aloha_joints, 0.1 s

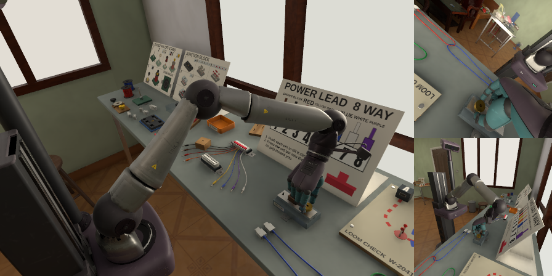R joints -3 54 -34 63 6 99 143, 527 -185 58, 1 -2 -100, -99 -17 -1, 18, tips 15 24 124, 15 70 126, 7 43 74, -10 40 66, -22 39 59. Torso joints 543. Base. Camera 70 -522 650, 38 75 -53, 85 -52 -12
[-0.050, 0.947, -0.601, 1.096, 0.105, 1.732, 2.502, 0.19, 0.015, 0.024, 0.124, 0.015, 0.070, 0.126, 0.007, 0.043, 0.074, -0.010, 0.040, 0.066, -0.022, 0.039, 0.059, 0.543, 0.000, 0.000, 0.000]

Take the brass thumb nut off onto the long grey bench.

[0.037, 1.012, -0.609, 0.990, 0.284, 1.878, 2.743, 0.18, 0.015, 0.024, 0.124, 0.015, 0.070, 0.126, 0.006, 0.044, 0.074, -0.010, 0.040, 0.066, -0.021, 0.039, 0.059, 0.543, 0.000, 0.000, 0.000]
